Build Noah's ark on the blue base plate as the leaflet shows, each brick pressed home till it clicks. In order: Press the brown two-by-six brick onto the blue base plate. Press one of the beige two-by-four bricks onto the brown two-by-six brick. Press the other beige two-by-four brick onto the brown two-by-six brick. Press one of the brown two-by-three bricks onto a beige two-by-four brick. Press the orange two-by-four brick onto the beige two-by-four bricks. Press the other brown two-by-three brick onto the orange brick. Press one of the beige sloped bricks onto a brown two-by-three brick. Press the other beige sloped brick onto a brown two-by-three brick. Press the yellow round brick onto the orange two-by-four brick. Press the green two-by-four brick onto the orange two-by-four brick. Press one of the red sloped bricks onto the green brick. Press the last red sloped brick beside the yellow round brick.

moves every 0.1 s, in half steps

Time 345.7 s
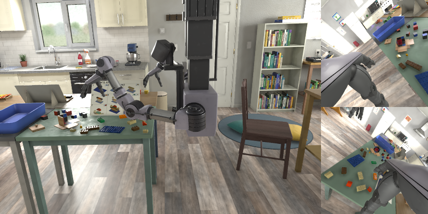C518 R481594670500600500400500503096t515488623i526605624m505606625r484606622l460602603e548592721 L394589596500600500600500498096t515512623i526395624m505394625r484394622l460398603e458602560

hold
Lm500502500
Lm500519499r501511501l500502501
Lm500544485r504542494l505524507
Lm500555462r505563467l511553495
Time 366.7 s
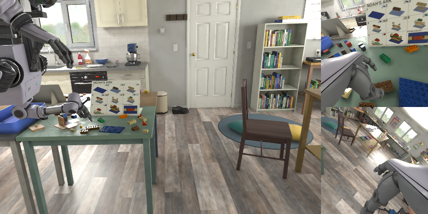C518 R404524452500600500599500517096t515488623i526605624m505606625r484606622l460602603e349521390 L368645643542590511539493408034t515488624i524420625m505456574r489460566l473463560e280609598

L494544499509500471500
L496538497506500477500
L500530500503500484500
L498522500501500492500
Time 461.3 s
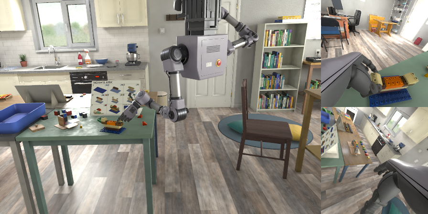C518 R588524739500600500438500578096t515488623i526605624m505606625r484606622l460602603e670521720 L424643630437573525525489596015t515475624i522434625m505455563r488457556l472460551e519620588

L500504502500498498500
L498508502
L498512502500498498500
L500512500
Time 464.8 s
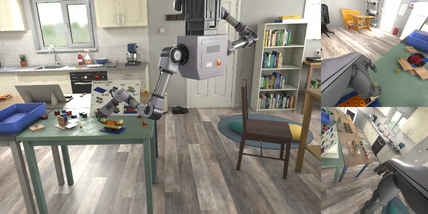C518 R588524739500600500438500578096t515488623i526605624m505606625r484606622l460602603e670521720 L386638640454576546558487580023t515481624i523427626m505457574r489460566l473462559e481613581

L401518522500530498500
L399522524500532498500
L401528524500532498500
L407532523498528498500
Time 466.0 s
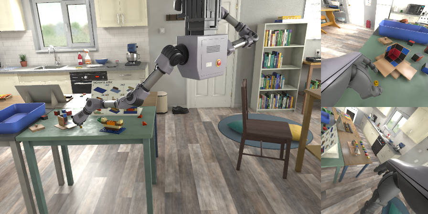C518 R588524739500600500438500578096t515488623i526605624m505606625r484606622l460602603e670521720 L347653650480578560586485549023t515480624i523427626m505457574r489460566l473462559e454599605

hold
L500514500t500498500i500502500
L500528500t500495500i499505500
L500532500i499505500
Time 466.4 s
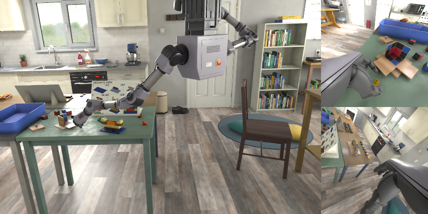C518 R588524739500600500438500578096t515488623i526605624m505606625r484606622l460602603e670521720 L347656650480578560586485549021t515479624i523429626m505457574r489460566l473462559e454599607

L500528500t500496500i499506500
L500520500t500496500i499506500
L502512500i499506500
Lt500496500i499506500
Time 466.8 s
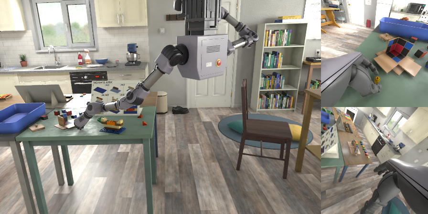C518 R588524739500600500438500578096t515488623i526605624m505606625r484606622l460602603e670521720 L347660650480578560586485549012t515474624i522436626m505457574r489460566l473462559e454598610

L500502500t500496500i499506500
Lt500496500i499506500
Lt500496500i499506499
Lt500496500i499507499
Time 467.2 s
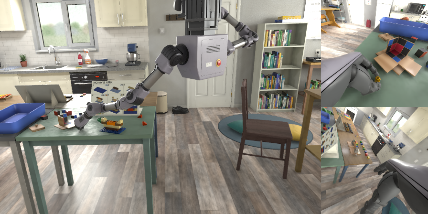C518 R588524739500600500438500578096t515488623i526605624m505606625r484606622l460602603e670521720 L347661650480578559586485549005t515470624i521443626m505457574r489460566l473462559e454598610

Li500505498
Lt501493498i499508497m500500498r500500498l500500498
Lt502488496i499511495m500500497r500500497
L500498500m500500497l500500497
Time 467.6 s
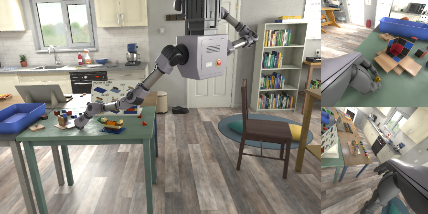C518 R588524739500600500438500578096t515488623i526605624m505606625r484606622l460602603e670521720 L347660650480578559586485549004t514470625i521444626m505457573r489460565l473462558e454598610

L504486499t502487497i499512496m500500497r500500497
L511470498500496500500m500500497r500500497l500500498
L526458492500490500500t502488497m500500497l500500498
L542450489500486500500m500500497r500500497l500500498
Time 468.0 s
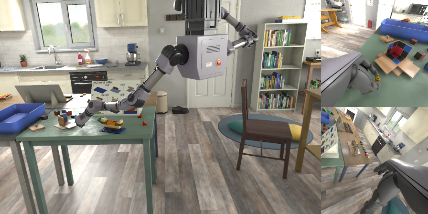C518 R588524739500600500438500578096t515488623i526605624m505606625r484606622l460602603e670521720 L350655649478578559584485552003t514469624i521444626m505457569r489460560l473462555e457601604

L566446483500478500500
L583446479502472500500i499513495m500500497r500499497l500499498
L595450475502468500500
L599454476500468500500
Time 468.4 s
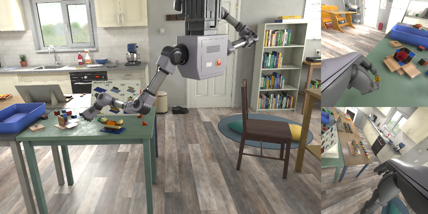C518 R588524739500600500438500578096t515488623i526605624m505606625r484606622l460602603e670521720 L366643644467578553573485567003t514468624i521444626m505457565r488459557l473462553e467607588

L601458476500466498500t504488497m500499498r500499499l500499498
L606464475500464498500
L606474473500464500500
L608484473500462500500m500499499r500499499l500499499
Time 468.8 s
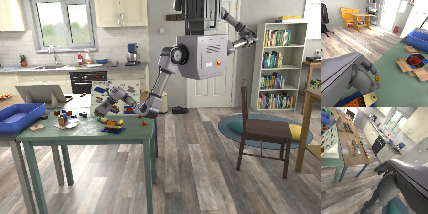C518 R588524739500600500438500578096t515488623i526605624m505606625r484606622l460602603e670521720 L387635639454577543553485583003t514469625i521444626m505456563r488458556l472461551e479612582

L610496474500462498500
L608506475500462498500
L595516477500466498500
L580522481500472500500
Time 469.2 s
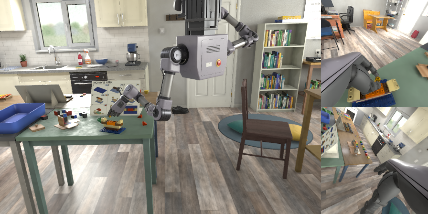C518 R588524739500600500438500578096t515488623i526605624m505606625r484606622l460602603e670521720 L409635632444577530529484594004t514469625i521444626m505455563r488457556l472460550e498619587

L559526488498480500500
L538528492498486498500
L517522497
L504516499500498500500
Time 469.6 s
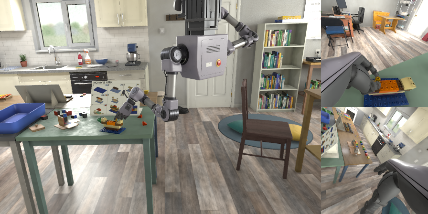C518 R588524739500600500438500578096t515488623i526605624m505606625r484606622l460602603e670521720 L418641630442578523518485597004t514469625i521444626m505455563r488457556l472460550e507620590

L500510500
hold
hold
hold
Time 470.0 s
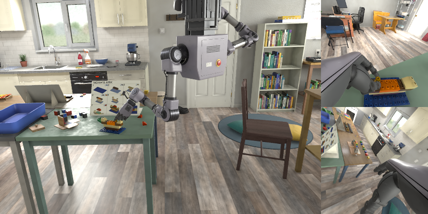C518 R588524739500600500438500578096t515488623i526605624m505606625r484606622l460602603e670521720 L418642630441578523518485597004t514469625i521444626m505455563r488457556l472460550e508620590

L498500498502508498500
L497502495504514499500
L497504495504512499500
L498506500
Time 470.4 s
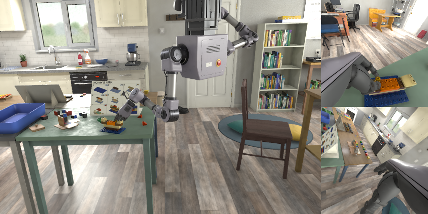C518 R588524739500600500438500578096t515488623i526605624m505606625r484606622l460602603e670521720 L418642630444577529525482595004t514469625i521444626m505455563r488457556l472460550e507620585

L500510500
L500510500
L500506500
hold
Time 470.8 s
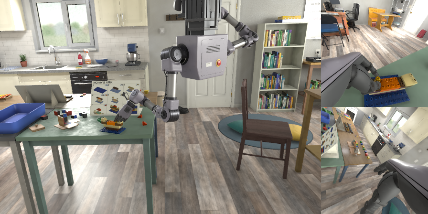C518 R588524739500600500438500578096t515488623i526605624m505606625r484606622l460602603e670521720 L417644630444577529525482595004t515469625i521444626m505455563r488457556l472460550e508619585

hold
L500506500t503486496
L500508500i499514494
L502510500
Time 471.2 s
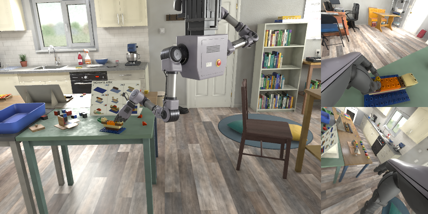C518 R588524739500600500438500578096t515488623i526605624m505606625r484606622l460602603e670521720 L417644630444577529525482595004t515469625i521445626m505455563r488457556l472460550e508619585

L502510500
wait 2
L500504500
L500502500
L500500500
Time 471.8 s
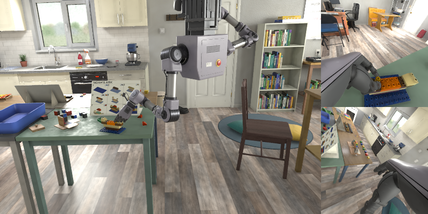C518 R588524739500600500438500578096t515488623i526605624m505606625r484606622l460602603e670521720 L418645630444577529525482595004t515469625i521445626m505455563r488457556l472460550e508619585

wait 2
Lt501493498i499507498
L500500500t501500500i500501500
L500498500t500501500i500499500
L500496502
L500490502t500501500i500499500
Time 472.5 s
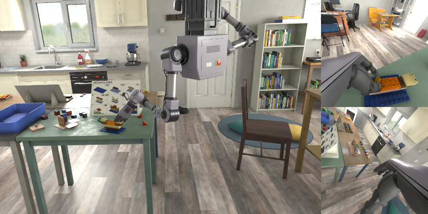C518 R588524739500600500438500578096t515488623i526605624m505606625r484606622l460602603e670521720 L418644630444578529525482595007t515471625i521443626m505455563r488457556l472460550e508619585

L500484502
L495478503t501505499i501495499m500500501r500500501
L490476509498502500500t500507499i501490499m500501505r500502505l500501504
L480474523496508497500t500509500i501487500m500502507r500503506l501502506
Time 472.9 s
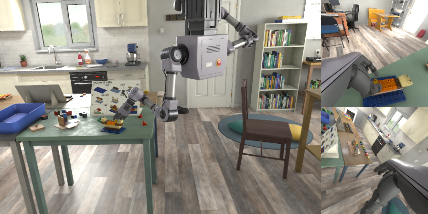C518 R588524739500600500438500578096t515488623i526605624m505606625r484606622l460602603e670521720 L416639631445578529526483595015t515476624i522436625m505456566r488459558l472461552e506620586

L467474539497512495500t500510500i501487500m500502508r500502507l501502506
L452480555495516495500t500510500i501489500m500500506r500501505l500501505
L442490565493520493500t500509500i501490500m500500504r500500504
L437498575491522492500t500505500l500500502
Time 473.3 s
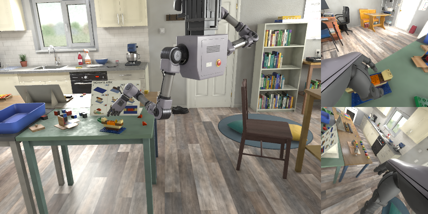C518 R588524739500600500438500578096t515488623i526605624m505606625r484606622l460602603e670521720 L406636644453582533538485591033t515488624i523422626m505457573r489460565l473462559e496620597

L437504575491522492500t500501500m500500501
L437512577493522493500r500500501
L437518575493524495500
L439526573491522494500m500500501
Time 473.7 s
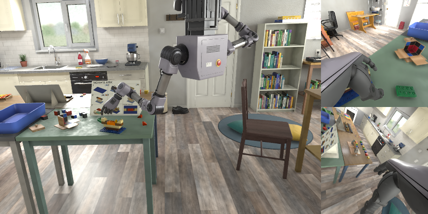C518 R588524739500600500438500578096t515488623i526605624m505606625r484606622l460602603e670521720 L393639660463586534552489585034t515488624i523420626m505457574r489460566l473462559e485617612

L439534573491522494500
L441538571492522497500
L447542564492520497500
L457540554492516497500
